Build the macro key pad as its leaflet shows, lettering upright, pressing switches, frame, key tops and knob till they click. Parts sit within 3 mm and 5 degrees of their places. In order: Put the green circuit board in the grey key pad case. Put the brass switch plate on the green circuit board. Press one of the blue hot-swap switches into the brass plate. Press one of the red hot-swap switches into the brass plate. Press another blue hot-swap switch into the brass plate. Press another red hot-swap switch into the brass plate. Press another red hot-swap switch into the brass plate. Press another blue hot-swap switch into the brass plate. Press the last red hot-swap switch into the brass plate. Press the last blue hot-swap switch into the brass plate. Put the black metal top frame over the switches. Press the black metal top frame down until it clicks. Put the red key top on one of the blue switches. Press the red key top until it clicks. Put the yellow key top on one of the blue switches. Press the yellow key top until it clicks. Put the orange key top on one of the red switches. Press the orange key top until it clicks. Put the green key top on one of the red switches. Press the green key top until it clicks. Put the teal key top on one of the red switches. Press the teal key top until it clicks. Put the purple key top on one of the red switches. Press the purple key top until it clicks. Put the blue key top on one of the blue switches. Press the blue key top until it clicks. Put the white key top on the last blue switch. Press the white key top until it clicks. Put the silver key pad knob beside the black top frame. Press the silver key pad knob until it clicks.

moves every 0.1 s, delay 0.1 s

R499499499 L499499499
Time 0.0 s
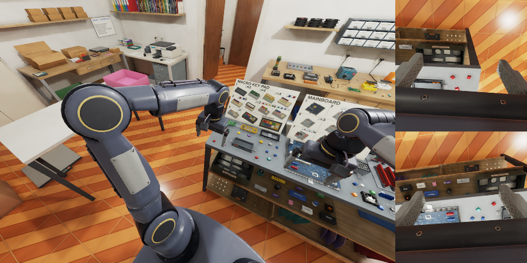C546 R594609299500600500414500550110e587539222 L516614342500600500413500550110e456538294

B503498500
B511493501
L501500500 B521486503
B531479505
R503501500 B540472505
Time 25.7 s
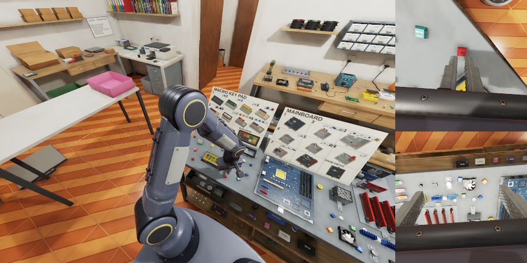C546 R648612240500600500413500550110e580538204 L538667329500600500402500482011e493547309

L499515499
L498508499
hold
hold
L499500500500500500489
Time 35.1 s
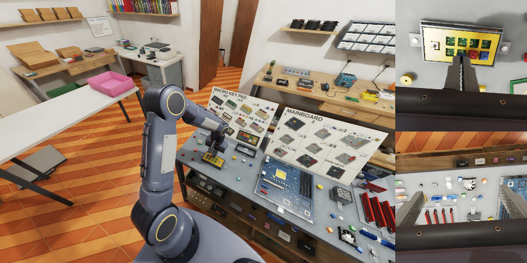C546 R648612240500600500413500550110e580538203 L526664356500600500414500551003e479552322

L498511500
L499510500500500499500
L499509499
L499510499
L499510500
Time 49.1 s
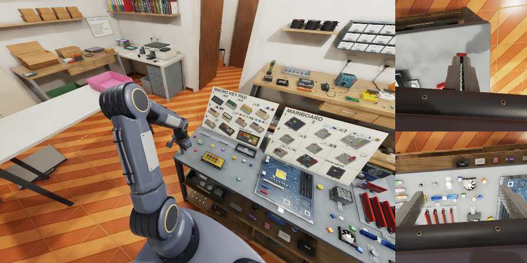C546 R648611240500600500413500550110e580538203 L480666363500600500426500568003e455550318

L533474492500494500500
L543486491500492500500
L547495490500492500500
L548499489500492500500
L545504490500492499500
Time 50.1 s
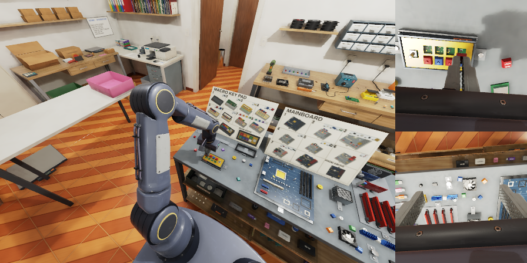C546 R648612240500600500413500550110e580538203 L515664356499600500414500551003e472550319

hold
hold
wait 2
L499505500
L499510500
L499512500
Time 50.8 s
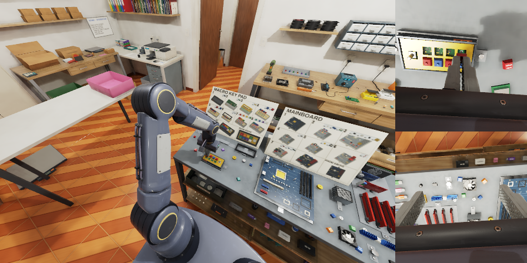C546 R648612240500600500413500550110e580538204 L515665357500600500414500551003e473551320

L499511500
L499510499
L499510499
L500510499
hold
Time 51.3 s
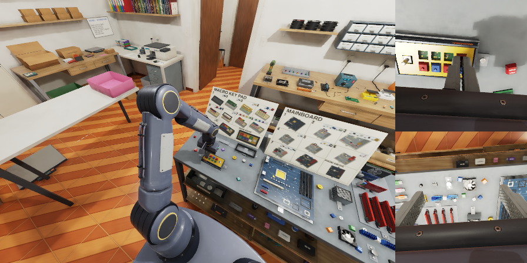C546 R648612240500600500413500550110e580538204 L515669357500600500414500551003e475553323

hold
L499505499
L499500499500501499510
L499499499500500499508
L500499499500500500500
hold
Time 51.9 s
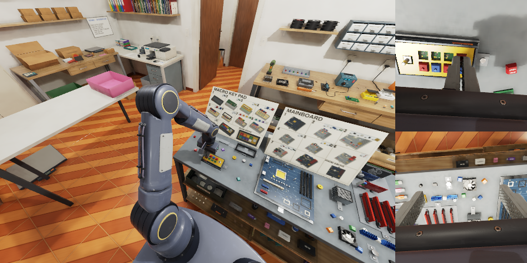C546 R648612240500600500413500550110e580538203 L515668357500600500414500551009e474552322

L499497500
L500486500
L504474499e490492491
L518468496
L531472494
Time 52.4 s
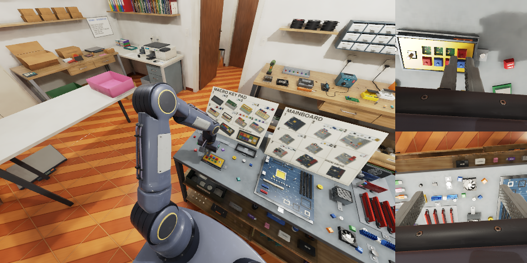C546 R648612240500600500413500550110e580538203 L516663357500600500414500551011e472550320

L543482492
L550493491
L551499491500501500500
L551500491
L551500491
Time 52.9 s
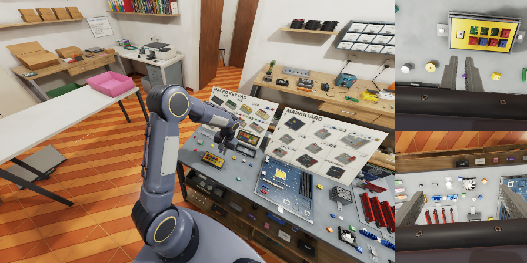C546 R648612240500600500413500550110e580538203 L539655353499600500414500552011e484552320

L552500490
L551499491
L550500491500501499500
L549507491
L543514492
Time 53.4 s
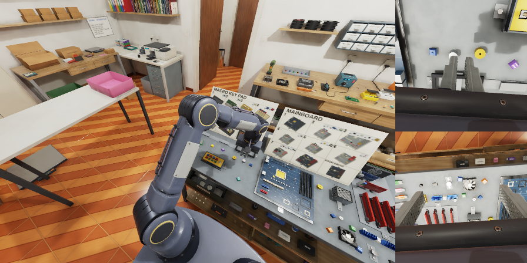C546 R648612240500600500413500550110e580538203 L566655349499600500415500552011e503560320

L526520495
L511522498
L501515500
hold
hold
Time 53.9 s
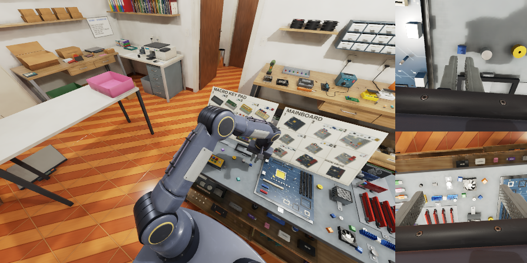C546 R648612240500600500413500550110e580538203 L579664346500600500415500553011e515569321

hold
hold
hold
L498499500
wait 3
L498509500
L498519500
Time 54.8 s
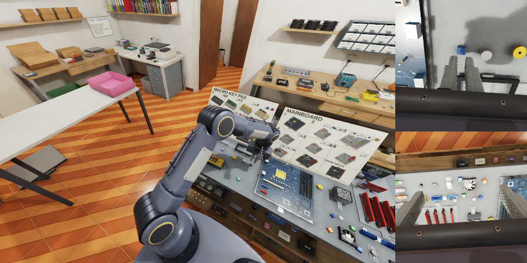C546 R648612240500600500413500550110e580538203 L579665346500600500415500553011e515569321

L498521499
L499515499
L499508499
L499502500
L498500500501500500489
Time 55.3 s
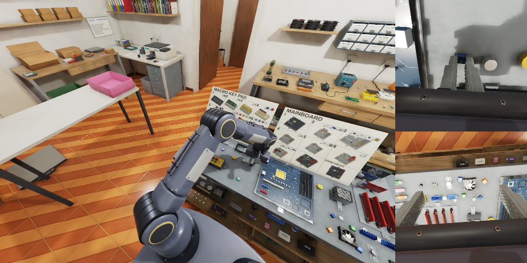C546 R648612240500600500413500550110e580538203 L579673346500600500415500553011e517573322

hold
hold
hold
hold
hold
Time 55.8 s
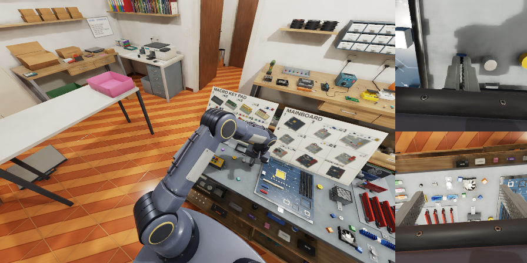C546 R648612240500600500413500550110e580538203 L579673346500600500415500553003e517572322

L499486500
L497472500
L491460501
L481458502
L466468504
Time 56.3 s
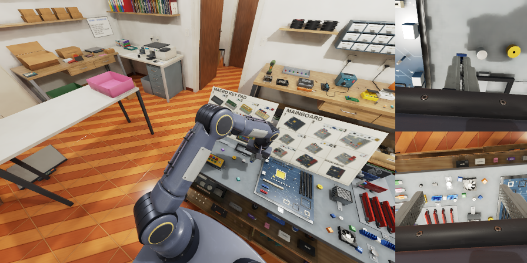C546 R648612240500600500413500550110e580538203 L577661347500600501415500553003e513567320

L453483505e461478503
L447494507e460482504
L446497507499499500500
L445499507
L446500506
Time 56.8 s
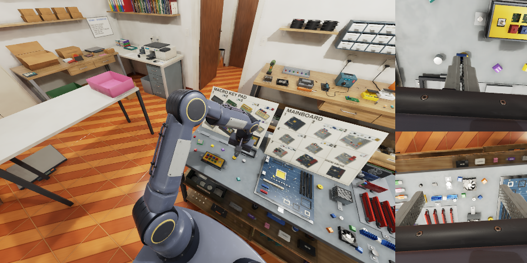C546 R648611240500600500413500550110e580538203 L551654350500600500414500552003e493555320

L446500507
L446501507
L449507506500499501500
L455515505
L470522504
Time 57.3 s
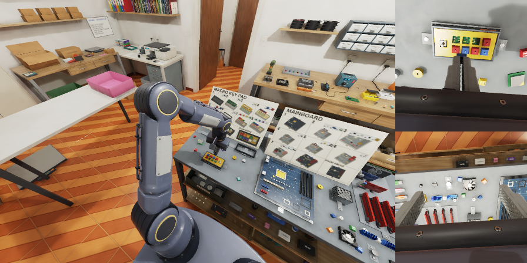C546 R648611240500600500413500550110e580538204 L524656353500600500414500551003e475549317

L487524501
L497516499500500500500
hold
hold
L499499500
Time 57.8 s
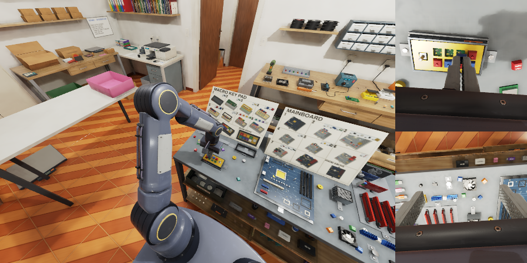C546 R648611240500600500413500550110e580538203 L519664354500600500414500551003e474550320

L499501500
L500505500
L500510499
L500511499
L499510499
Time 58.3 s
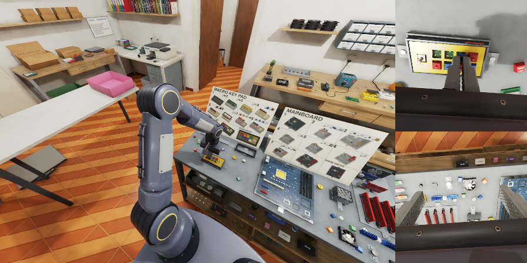C546 R648611240500600500413500550110e580538203 L519667354500600500414500551003e475551321

L499510499
L499510499
L499510500
hold
hold
L499505500
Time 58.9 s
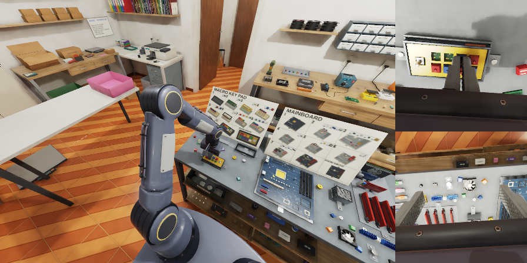C546 R648612240500600500413500550110e581538204 L519669355500600500414500551003e477553323

L499500500500500500510
L499499500500500500508
hold
hold
L499497499
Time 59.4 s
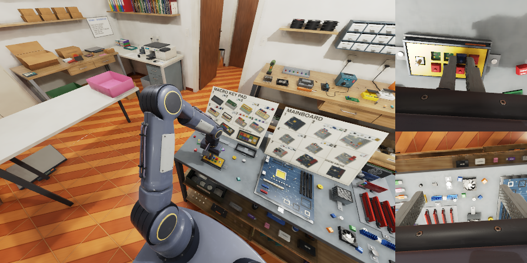C546 R648611240500600500413500550110e580538204 L519668354500600500414500551013e476552322

L498485501
L495472506
L488470521
L480477536
L475488546
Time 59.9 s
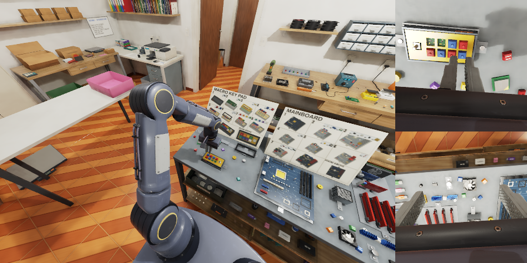C546 R648611240500600500413500550110e580538204 L516658361500600500414500551011e472550319

L473497548
L473500549
L472500551
L473500551
L474501547
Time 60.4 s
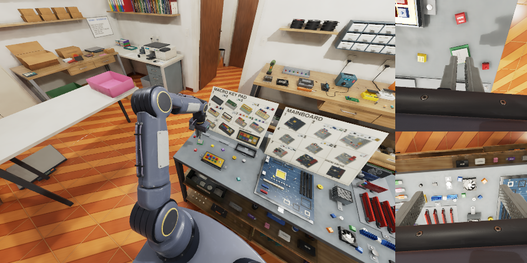C546 R648611240500600500413500550110e580538203 L501657387500600499414500551011e468557328

L481508534
L489514519
L495510508
L498503502
hold
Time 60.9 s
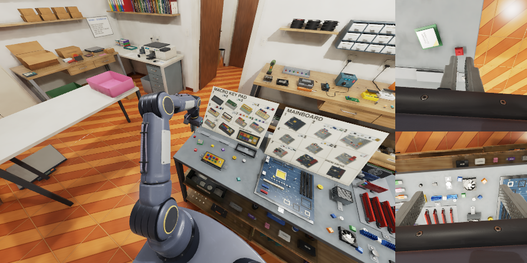C546 R648611240500600500413500550110e580538203 L494661400500600500414500551011e467566336

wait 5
L500500499
hold
L500499499
L500499499
L500500499500507500500
L501501499500519500500
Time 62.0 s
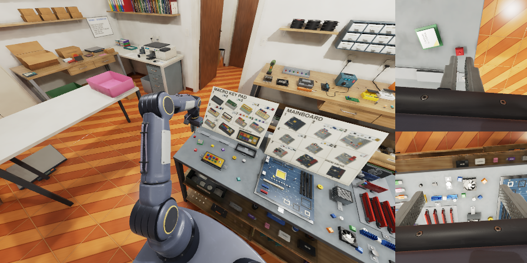C546 R648611240500600500413500550110e580538203 L495661400500600500414500551011e467566336

L501503500500532499500
L501504500500541499500
L501504499500546500500
L501504499500548500500
L501504500500548500500
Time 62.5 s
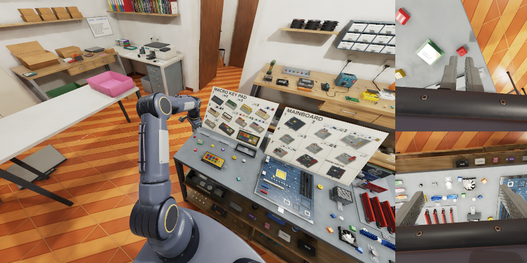C546 R648611240500600500413500550110e580538203 L495663400500600500458500591011e464568337

L501504500501548500500
L501508499501539500500e491510506
L501515499500525500500e494512507
L501519500500512500500
L501517500
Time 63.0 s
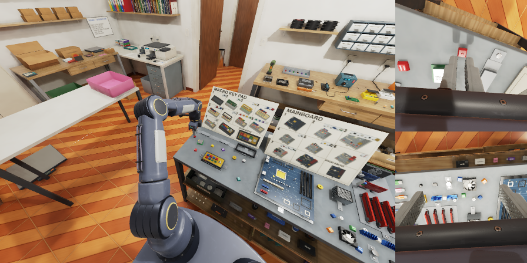C546 R648611240500600500413500550110e580538203 L496667400500600500530500595011e460573340

L499511499500500500489
L499505499
hold
hold
hold
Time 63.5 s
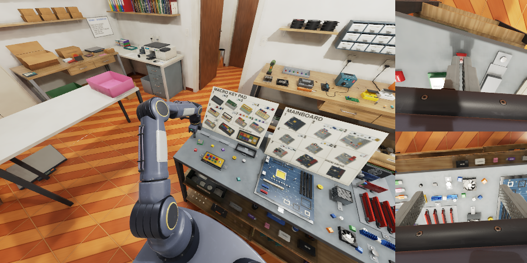C546 R648611240500600500413500550110e580538203 L497673400500600500534500594003e460576342

hold
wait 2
L499488499
L500474498
L503460493
L507458485500501500500
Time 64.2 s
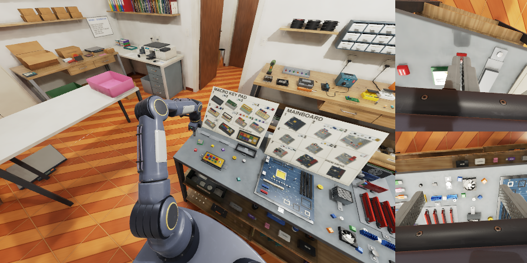C546 R648611240500600500413500550110e580538203 L497666400500600500534500594003e460573340

L514468472500503500500
L520482461500505500500
L523493456500505500500
L524498454499505500500
L523499455499505500500
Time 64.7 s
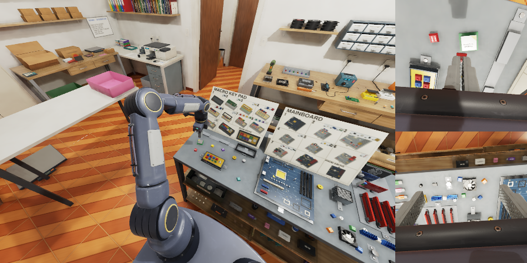C546 R648611240500600500413500550110e580538203 L506654382500600500540500592003e460560330

L524499455500505499500
L524499455500505499500
L523501455500505500500
L521508458499504500500
L519516463499504500500
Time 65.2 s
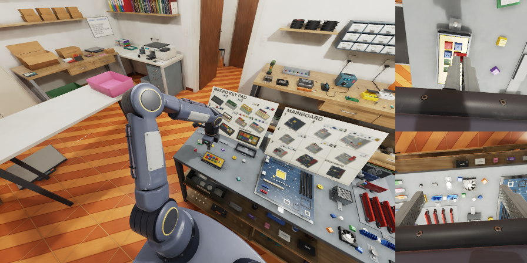C546 R648611240500600500413500550110e580538203 L519655359500600500548500588003e463553324

L512521477
L504522490
L500515497
hold
L499499499
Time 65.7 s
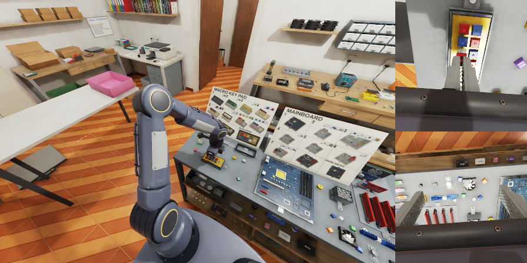C546 R648611240500600500413500550110e580538203 L524664350500600500551500586003e469555326

hold
L499500499
L499505500
L499510500
L499511500
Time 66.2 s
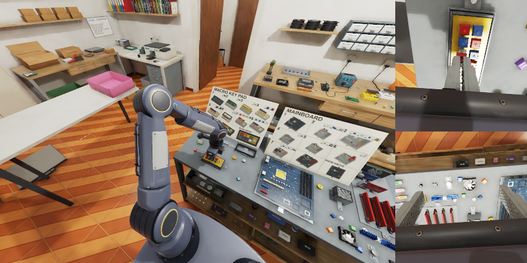C546 R648611240500600500413500550110e580538203 L524666350500600500551501586003e469555326

L499510500
L499510499
L500510499
L500510499
hold
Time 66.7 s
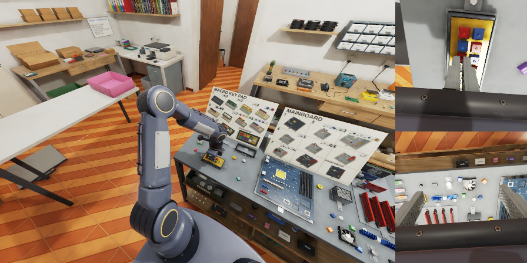C546 R648612240500600500413500550110e581538204 L524669351500600500550500586003e471557329

hold
L499505499
L499500498500500499510
L500499498500500499508
hold
L499499499
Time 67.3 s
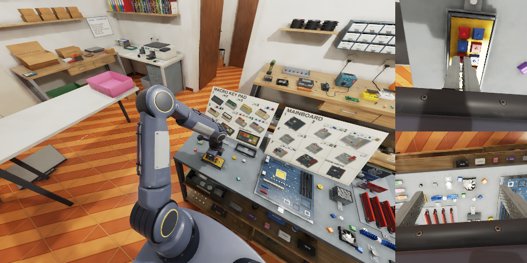C546 R648611240500600500413500550110e580538203 L524668350500600500550500586011e470557328

R499501500501499500460 L499497499
R500509508501496500460 L498486500
R501519517500491500460 L496474502500500500540
R502529526500487500500 L486467509500500500540
R503534531500484500500 L475467515500500500540
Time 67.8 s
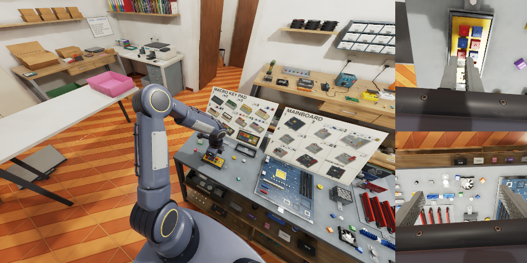C546 R649616244500600500410500544110e583539206 L523663351500600500551500586011e468554325

R503537534500482499460 L465474521500500500540
R503538535501482499460 L458484525500500500540
R503538535501482500460 L456490527500500500530
R504537534500482500460 L457491527
R504537533500482499460 L457492526
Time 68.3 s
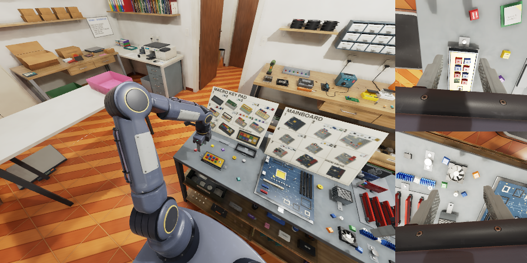C546 R651636262499600500401499514058e595543219 L505651362501600500551499586059e455550318

R504537533501483499468 L456492526500500501500
R503538531501483500500 L456492526
R503538527501484500500 L457492527e485506502
R502534518501490499500 L457492526
R501526508 L458492525
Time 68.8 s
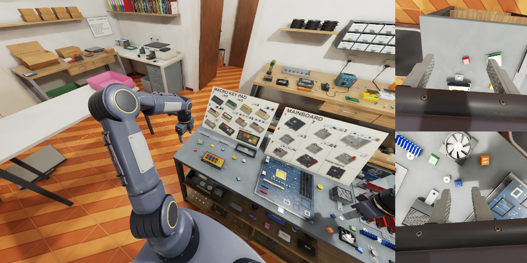C546 R653657279499600500402499481030e608552234 L482647377500600500551500586078e447551316

R500514502 L465493520
R500504499 L475495514
L486497508
hold
hold
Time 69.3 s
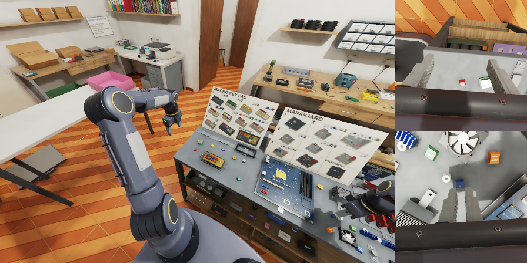C546 R653664281500600500402500479011e611556237 L466644386500600500551500586078e443554318

hold
hold
hold
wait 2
R501509501
R501519502
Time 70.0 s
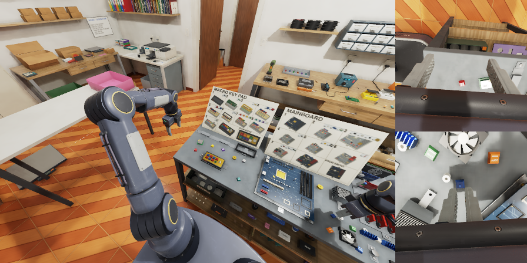C546 R653664281500600501402500479011e611556237 L466644386500600500551500586078e443554318

R501521501
R500515500
R500508499
hold
R500500499
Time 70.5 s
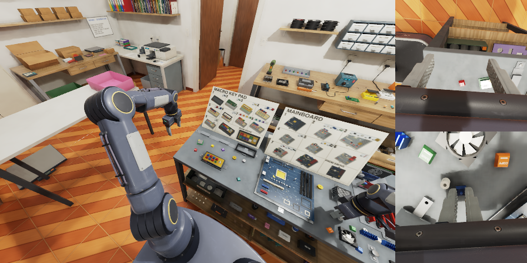C546 R654672282500600500402500479011e614560241 L466644386500600500551500586078e443554318

R499500499500500500489
hold
hold
hold
hold
hold
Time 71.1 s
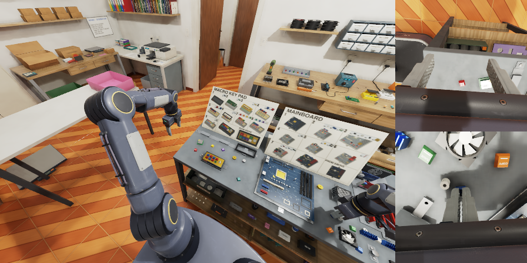C546 R654672282500600500402500479003e614560241 L466644386500600500551500586078e443554318

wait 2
R500485499
R499470500
R496456502
R490451504
R479454510500503500500
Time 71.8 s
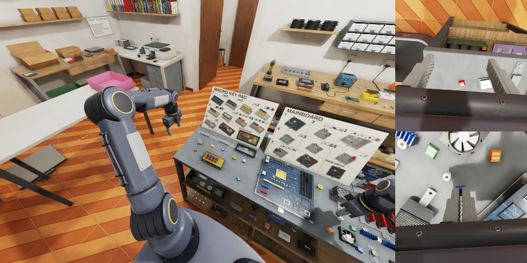C546 R653661282500600501402500479003e610555237 L466644386500600500551500586078e443554318

R467459517499506500500
R455473523499508501500
R447486527500510501500
R442494530500511500500
R441498531500510500500
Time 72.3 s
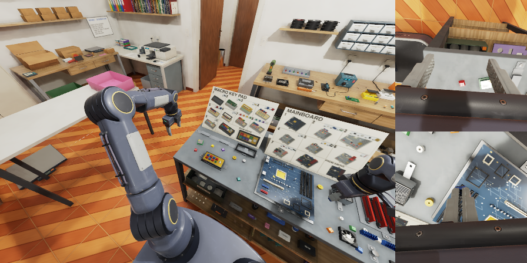C546 R634644292500600500400500490003e598546234 L466644386500600500551500586078e443554318

R442500530500510501500
R443500529500510501500
R442500530501510501500
R441499531501510500500
R442499530500510500500
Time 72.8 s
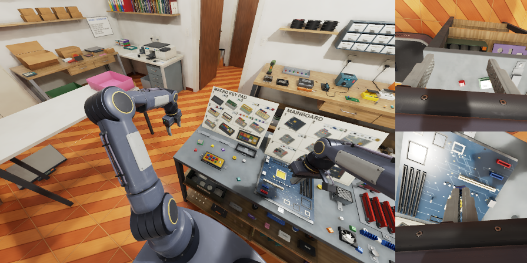C546 R603644309500600500400500509003e590544243 L466644386500600500551500586078e443554318

R442499530500510501500
R442500530500510501500
R443500529501510500500
R441499530501510500500
R442499530501510500500
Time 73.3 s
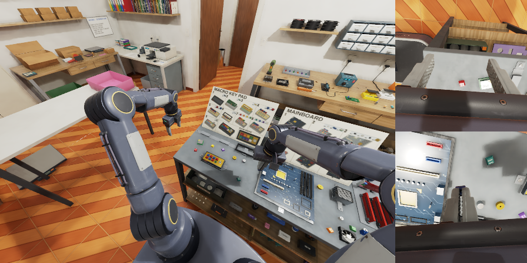C546 R572644325500600500404500527003e578546257 L466644386500600500551500586078e443554318

R443500529500509501500
R443501529500509501500
R444506529501511500500
R447515527501511500500
R461529520501507501500
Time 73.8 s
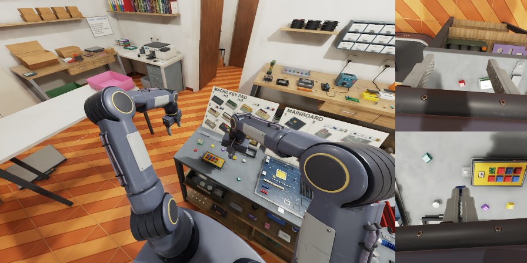C546 R541645342500600499411501545003e560553273 L466644386500600500551500586078e444554317

R474540513501503501500
R488538506
R496531502
R501516500
R501505499500500500500
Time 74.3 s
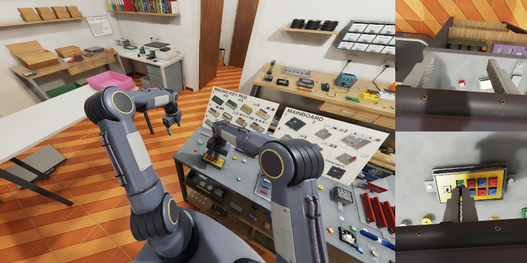C546 R528662348500600500414500551003e550564284 L466644386500600500551500586078e444554317

R501499498
hold
R501500499
R500505498500501500500
R500510498
R500511498
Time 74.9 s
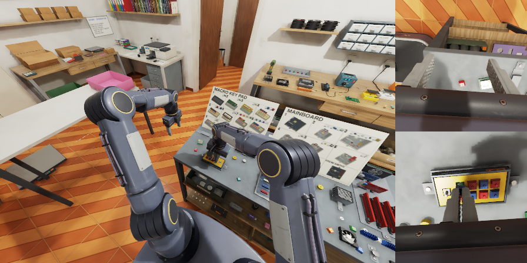C546 R528665348500600500414500551003e550566285 L466644386500600500551500586078e444554317

R501511499
R501510499
R500511499
R500512499
hold
